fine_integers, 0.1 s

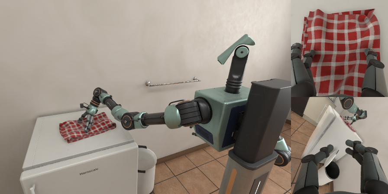R 277 -33 845, 32 94 -12, 70 -15 70, 30, tips 0 -24 145, 12 23 147, -12 23 146. L 572 643 873, -14 57 -81, 98 17 -6, 126, tips 0 75 145, 12 -94 135, -12 -72 147. Camera -395 687 1419, 83 -43 -35, -44 -90 4
27747,-3252,84461,-11335,-18228,-18590,3010,0,-2408,14548,1152,2323,14671,-1152,2301,14630,57222,64347,87290,-16837,-19582,-4862,12610,0,7513,14532,1152,-9429,13532,-1151,-7233,14665

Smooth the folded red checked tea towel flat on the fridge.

27749,-3241,84460,-11335,-18230,-18589,3045,0,-2432,14593,1151,2397,14591,-1152,2254,14634,56985,64181,87240,-16563,-19774,-4749,12610,0,7523,14529,1151,-9403,13594,-1151,-7222,14673
